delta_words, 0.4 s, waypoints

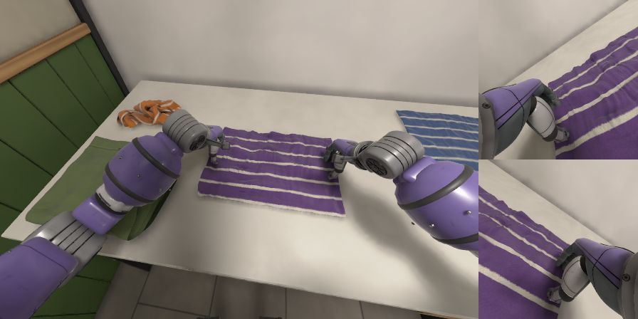R 275 458 330, -5 100 3, 15 -2 99, 50, tips 15 14 124, 21 79 125, 4 79 125, -13 79 122. L -69 458 383, 6 100 1, -15 2 -99, 49, tips 15 -15 125, 21 -79 125, 4 -79 126, -13 -80 121. Base. Head 0 52. Camera 1279, 0 79 62, 100 0 0

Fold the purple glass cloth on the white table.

R down 8 open 1t500500500i500500500m500500500r500500500 L down 8 open 1t501501500i500500500m501500500r500500500 E500501
